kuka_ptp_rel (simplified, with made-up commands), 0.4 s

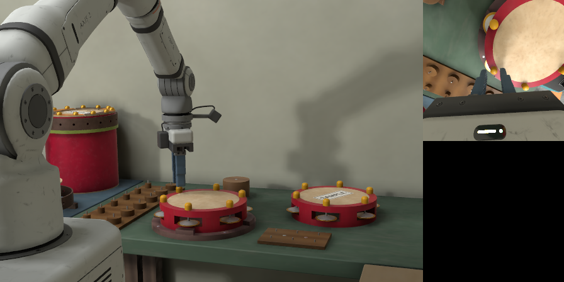R joints 2 54 76 0 49 59, 716 -18 87, 1 0 -100, -87 -49 -1, 26. Torso joints 511. Base. Camera -573 -436 397, 95 25 -16, 25 -97 -2

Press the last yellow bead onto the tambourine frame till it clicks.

PTP_REL {A1 -0.20, A2 -10.26, A3 7.24, A4 -0.03, A5 3.06, A6 0.23}
GRIP(59.8)
